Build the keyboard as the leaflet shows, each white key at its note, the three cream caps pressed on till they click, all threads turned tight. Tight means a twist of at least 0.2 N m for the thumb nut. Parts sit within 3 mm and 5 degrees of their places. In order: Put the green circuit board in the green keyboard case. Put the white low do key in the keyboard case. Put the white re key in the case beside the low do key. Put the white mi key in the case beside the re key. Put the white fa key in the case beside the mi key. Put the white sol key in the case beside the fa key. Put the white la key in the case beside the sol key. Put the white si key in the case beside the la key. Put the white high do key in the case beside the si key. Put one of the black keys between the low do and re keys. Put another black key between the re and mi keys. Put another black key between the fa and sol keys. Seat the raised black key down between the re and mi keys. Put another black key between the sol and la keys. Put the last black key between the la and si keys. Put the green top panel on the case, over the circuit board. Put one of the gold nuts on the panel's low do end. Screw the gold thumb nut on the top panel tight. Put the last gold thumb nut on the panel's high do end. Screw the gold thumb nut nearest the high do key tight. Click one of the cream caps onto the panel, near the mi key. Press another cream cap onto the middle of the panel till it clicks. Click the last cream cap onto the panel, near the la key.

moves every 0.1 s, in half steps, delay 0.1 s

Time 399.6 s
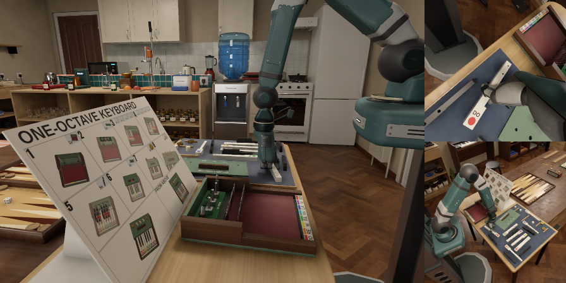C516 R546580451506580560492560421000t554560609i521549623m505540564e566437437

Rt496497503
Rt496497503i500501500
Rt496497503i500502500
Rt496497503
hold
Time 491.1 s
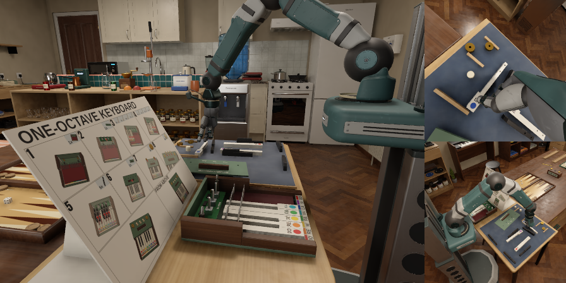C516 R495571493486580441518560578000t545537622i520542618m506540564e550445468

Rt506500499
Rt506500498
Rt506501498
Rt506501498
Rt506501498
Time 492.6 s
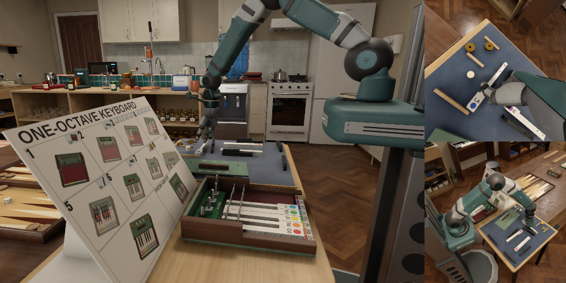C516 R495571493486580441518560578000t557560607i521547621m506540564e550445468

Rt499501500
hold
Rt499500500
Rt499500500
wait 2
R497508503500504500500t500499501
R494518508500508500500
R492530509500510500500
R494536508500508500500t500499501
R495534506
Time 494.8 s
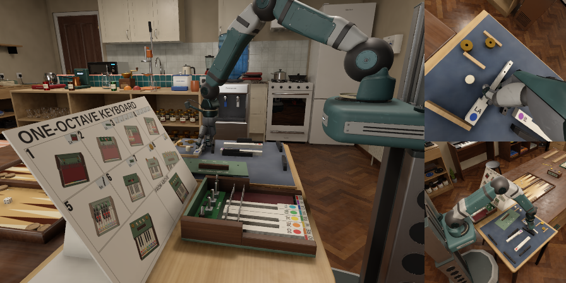C516 R493580495483580442523560576000t549560610i521547621m506540564e546453471

Rt496498502
Rt496497502i500501500
Rt496497502i500502500
Rt495498502
hold
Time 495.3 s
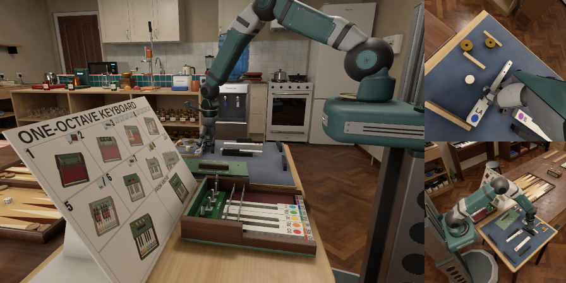C516 R493580495483580442523560576000t546558612i521547621m506540564e546453471

Rt496499501i500502501
hold
hold
R500496500
R500492500
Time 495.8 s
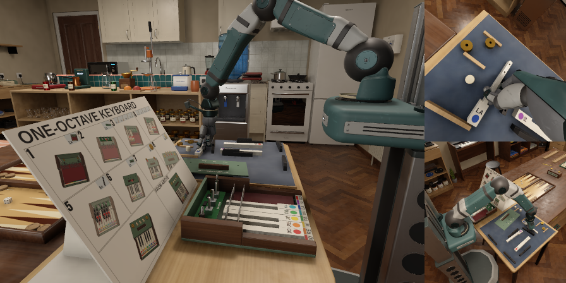C516 R493580495483580442523560576000t545558611i520547621m506540564e546453471

R500478500
R501464498
R504452491500496500500
R508450479500492500500
R519460451500484500500
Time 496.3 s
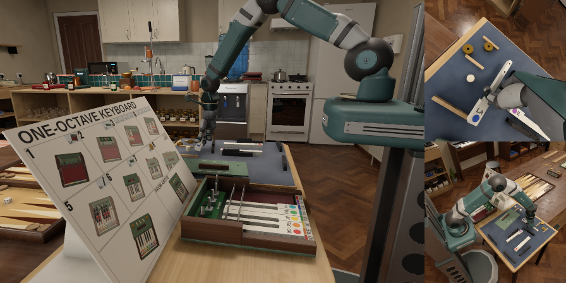C516 R493572494483580442522560577000t545558611i520548621m506540564e548448469

R530476423500474500500
R538486402499466498500
R544490394499462498500
R548494391500462500500
R548494391500462500500
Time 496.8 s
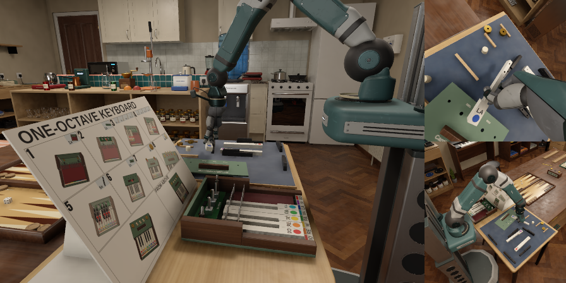C516 R503567472499580440501560580000t545558611i520548621m506540564e553437458

R548494391499462498500
R546494391499462498500
R545494389499458498500
R547492389500454500500
R546492387500448500500
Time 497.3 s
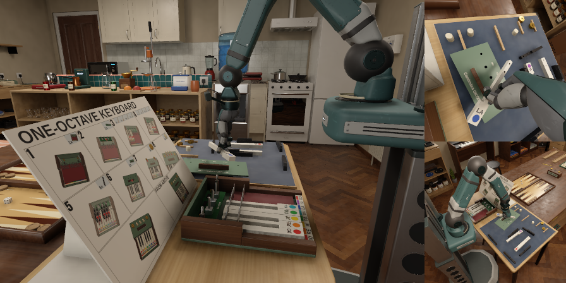C516 R516565443521580443473560575000t545558611i520548621m506540564e556429444

R547494382500446500500
R545494383499444498500
R546494385499444498500
R544492387500442500500
R545494389500444500500
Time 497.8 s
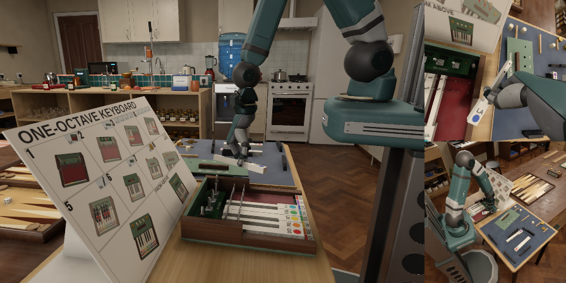C516 R529564413545580460441560553000t545558611i520548621m506540564e561424427

R541496397500446500500
R536502408500452500500
R525514435500466500500
R512524463500482500500
R504522484500492500500
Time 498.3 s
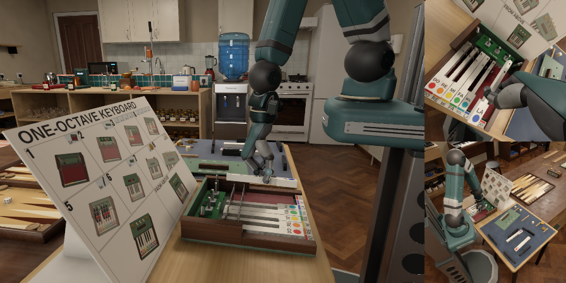C516 R539565392557580481424560525000t545558611i520548621m506540564e565424413

R501516496
R500508500
hold
hold
hold
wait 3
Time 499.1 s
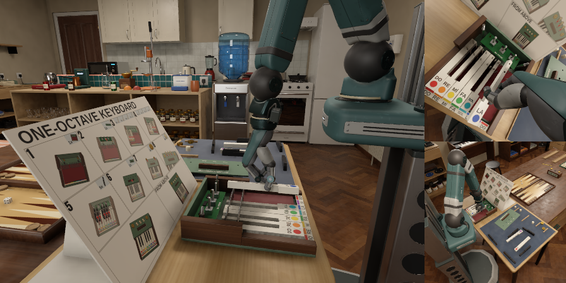C516 R539568391558580482424560524000t545558611i520548621m506540564e562427410

R501506502500502500500
R501510504
R502514506500502500500
R501516504
R502518501
R500518500
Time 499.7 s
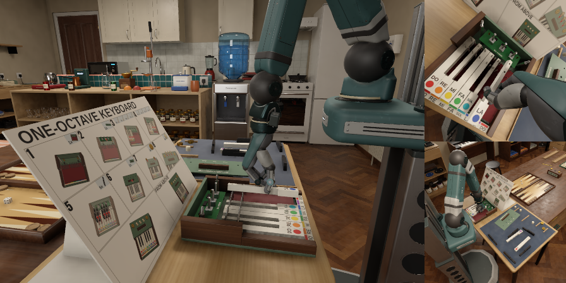C516 R539571392558580481424560525000t545558611i520548621m506540564e559428410

R500518500
R500516500
R500512500
R500510500
hold
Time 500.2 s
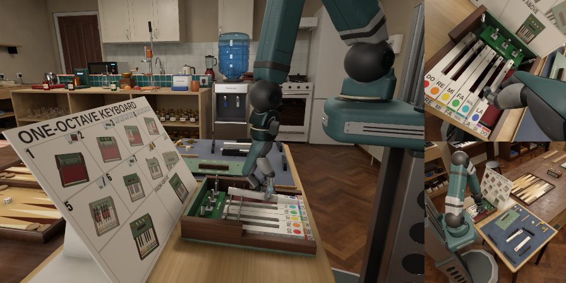C516 R539575392557580482424560525000t545558611i520548622m506540564e556431408

R500502500
hold
hold
Rt503493503
hold
Rt503493503
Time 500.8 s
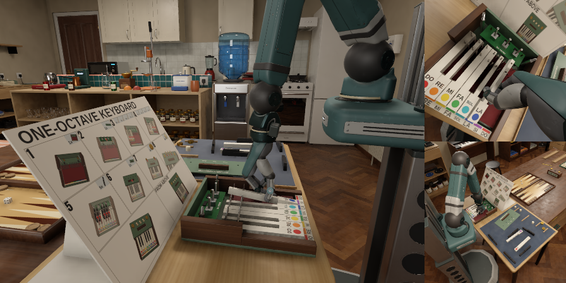C516 R539576392557580481424560525000t545557612i520549622m506540564e555432408

Rt502493503
Rt501493503
Rt501494503
Rt501496502
Rt500497501
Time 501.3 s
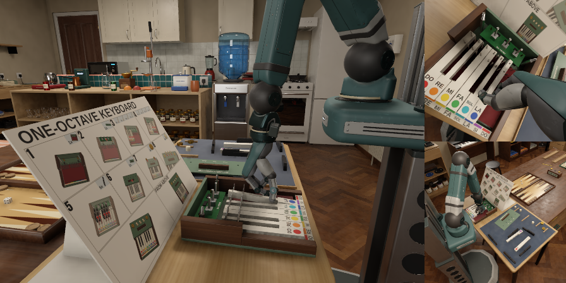C516 R539576392557580481424560525000t549545617i521549622m506540564e555432408

Rt500497501
Rt501496501
Rt501497501
Rt501498501
Rt506497500
R501498502t507498499
R501494504t506499499
R501482504t506500498
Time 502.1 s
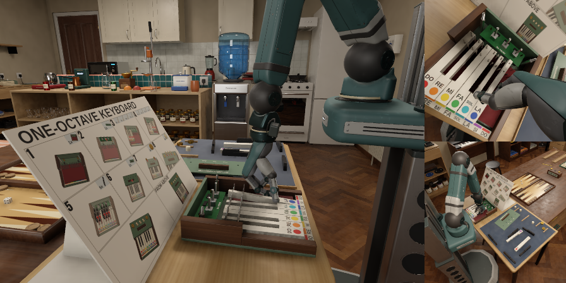C516 R539575392557580481424560525000t556538619i521549622m506540564e555432408

R501472504t506500498
R501472502t506501497
R501478502t506501497
Rt506501497
R500496500t506501497
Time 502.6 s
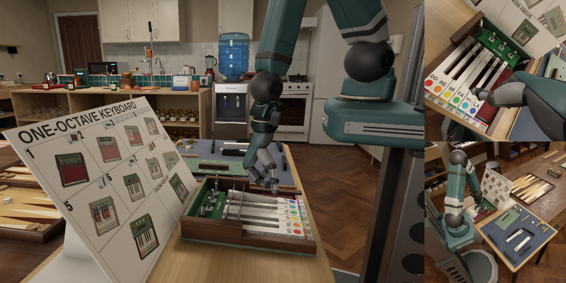C516 R539570392557580481424560525000t565539615i521549622m506540564e560428410

Rt505501497
Rt504501497
Rt497500502
Rt502500499
hold
Rt503501498
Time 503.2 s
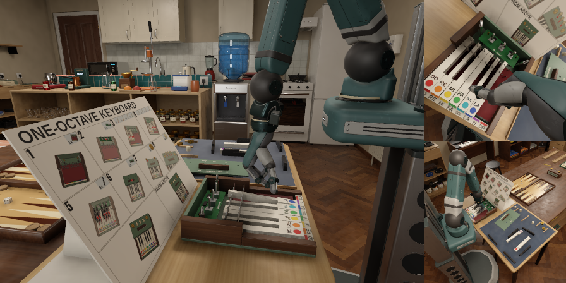C516 R540569392557580481424560525000t570539612i521549622m506540564e560427410

Rt502501499
Rt502501499
Rt502500498
hold
Rt501500499
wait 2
R491502498
R480502495
R467502493
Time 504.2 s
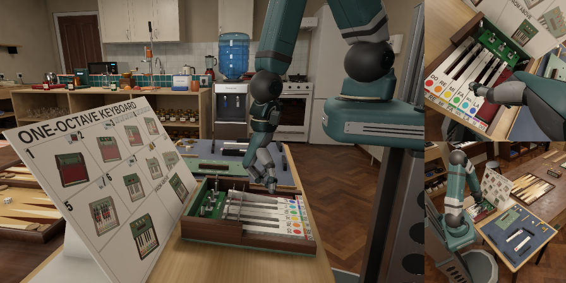C516 R539570392557580481424560525000t575541609i521549622m506540564e560428410

R458504493
R458508493
R465512493
R480514495
R493516498
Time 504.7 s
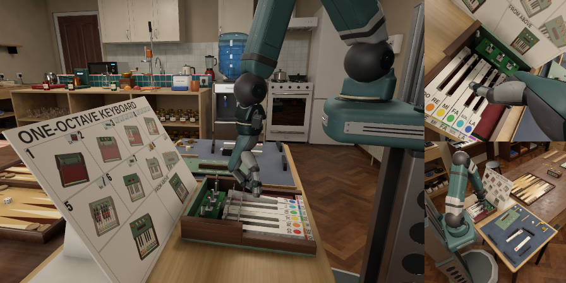C516 R530571390558580482424561525000t575541609i521549622m506540564e555431410

R499514498
R501510498
R500508500
R501506504
R502498508
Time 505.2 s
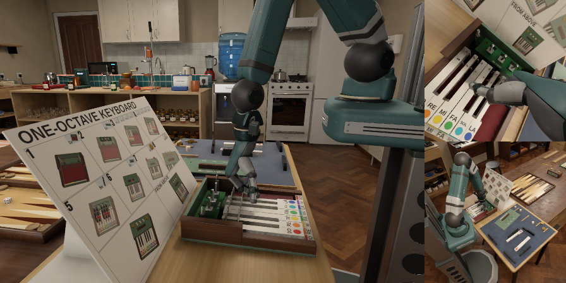C516 R529574390557580481424560525000t575541609i520547621m506540564e553433409

R503488512500500500500i500502501
R503480512
R503478510
R502486506
hold
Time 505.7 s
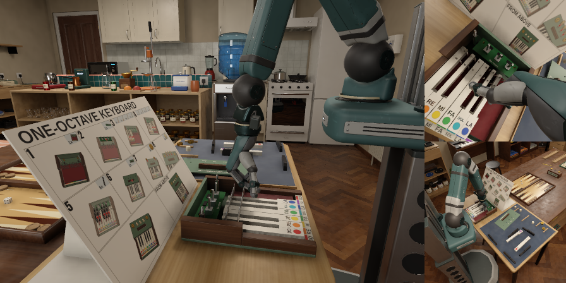C516 R529571392557580481424560525000t575541609i520548622m506540564e555431411

hold
hold
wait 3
R499494504
R501490512
R509488537
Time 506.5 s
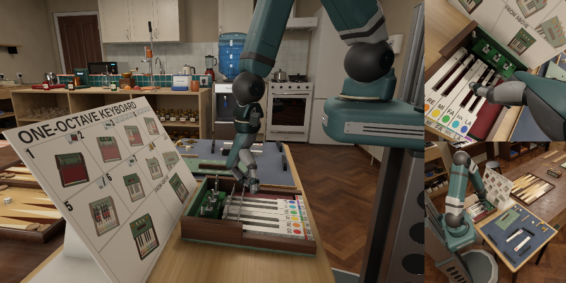C516 R529570393557580481424560525000t575541609i520548622m506540564e556430411

R514488563
R520490590
R522496606
R526500613
R525500616
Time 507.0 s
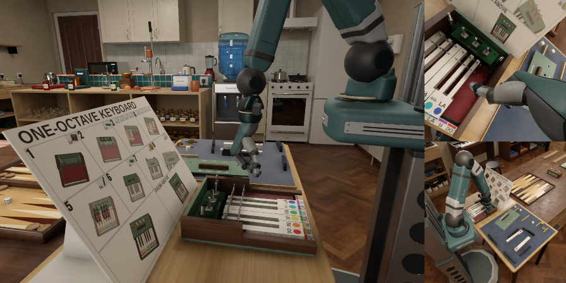C516 R534568413557580481424560525000t575541609i520548622m506540564e558426422

R525500616
R525500616500498500500
R525500616
R525500616
R525500616
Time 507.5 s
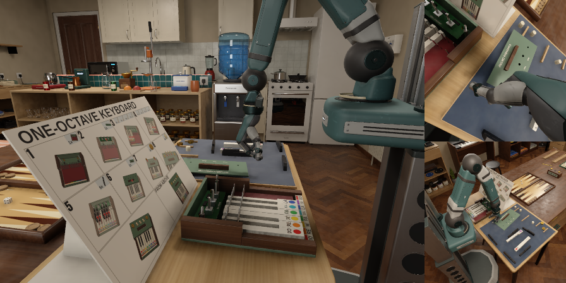C516 R540568443557580481424560525000t575541609i520548622m506540564e561425440

R525500616
R525500616500498500500
R525500616
R523500616
R521500610
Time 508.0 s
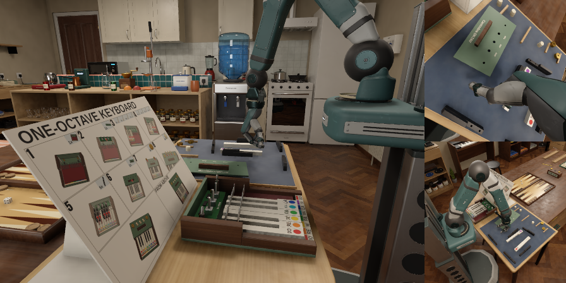C516 R547568473557580482424560524000t575541609i520548622m506540564e566427458

R518506593
R514512569
R507514540
R503512516
hold
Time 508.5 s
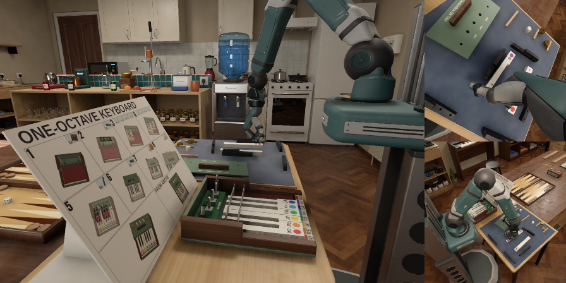C516 R551570491557580482424560524000t575541609i520548622m506540564e570431469

R498502501
hold
hold
R500500500t491515498i500501501
Rt492519495
Rt493517495
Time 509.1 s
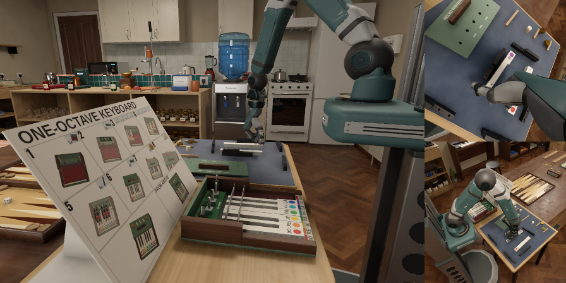C516 R551571491557580482424560524000t570548608i520549622m506540564e569431470

Rt495511495
Rt495507497
hold
Rt499502499
Rt500501499
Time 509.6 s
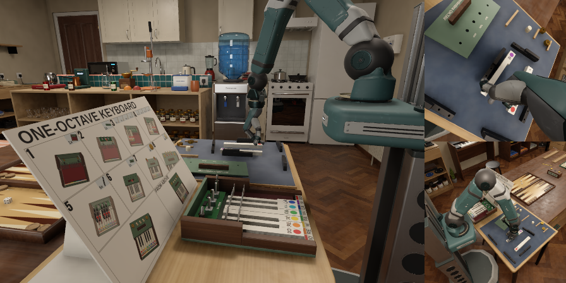C516 R551571491557580482424560524000t563564602i520550623m506540564e569431470

Rt501500499
Rt500500499
Rt500500499
Rt499501499
R500502500t501498501
R500510500
R500518500
R500530500
R499538498t500499500
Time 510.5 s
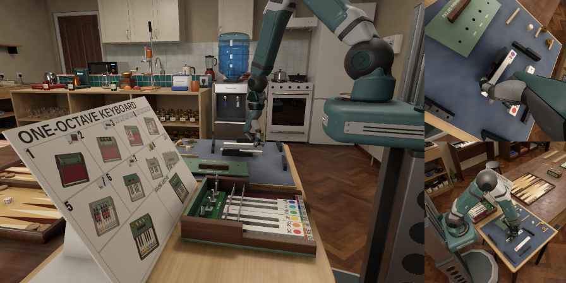C516 R551573491557580482424560524000t564563602i520550623m506540564e568433471

R499536498
R499526498
R501514498
R499506498t500501500
R499502498
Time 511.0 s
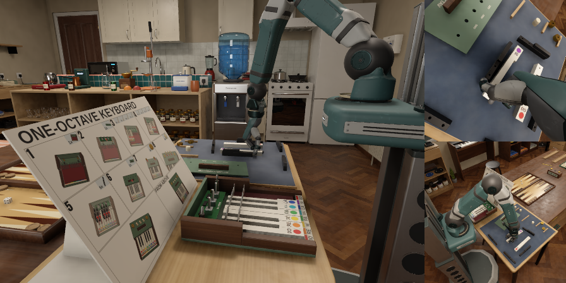C516 R551580491557580482424560524000t563562602i520550623m506540564e564438475

hold
Rt500499500
Rt501498501
Rt496499502
hold
Rt496500502
Rt496501501
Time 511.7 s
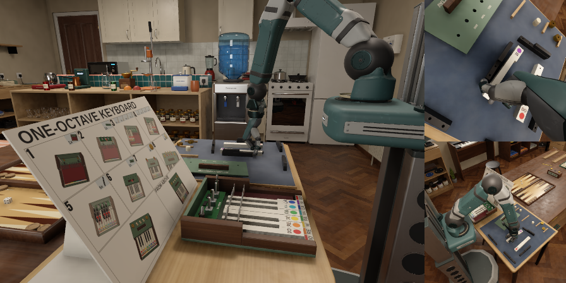C516 R551580491557580482424560524000t561562603i520550623m506540564e564438475

Rt496501501
Rt496501501
Rt496501501
Rt496501501
Rt496501501
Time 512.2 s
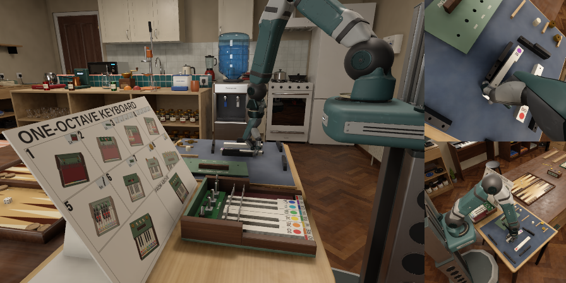C516 R551580491557580482424560524000t555562606i520550623m506540564e564438475

Rt496500501
Rt496500501
Rt496499501
hold
Rt483504501i501500500
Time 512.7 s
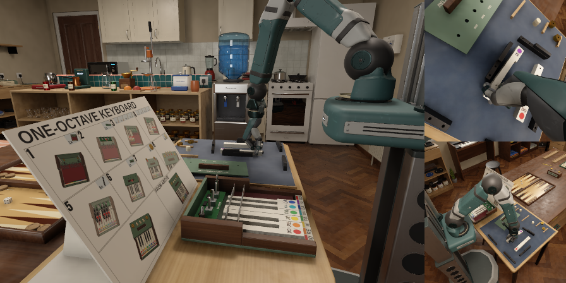C516 R551580491557580482424560524000t551562607i520549623m506540564e564438475

R504500499t482505500
R510500497t482506500i502501501
R517500495t482506499
R524500495t483506500
R532500495t485504501i502498499
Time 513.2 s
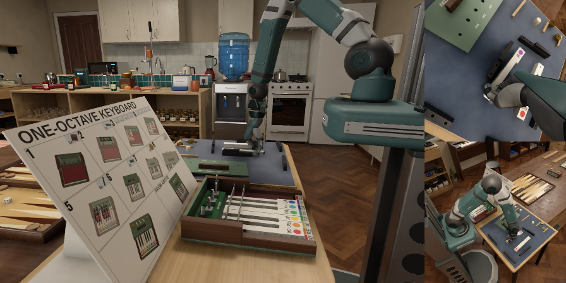C516 R552580490557580482424560524000t548562607i521551624m506540564e565437475

R538502493
R541502492
R541500490
R533500492
R524502495
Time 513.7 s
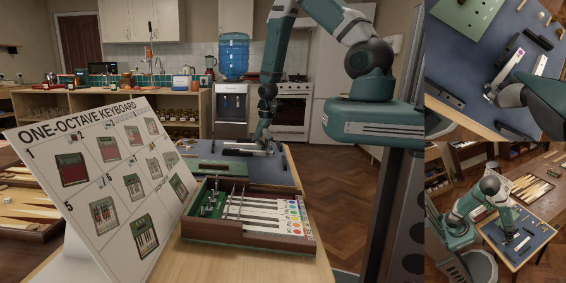C516 R562580488557580482424560524000t549562607i521550623m506540564e569436476

R514502498
hold
hold
hold
Rt513478507i499500500
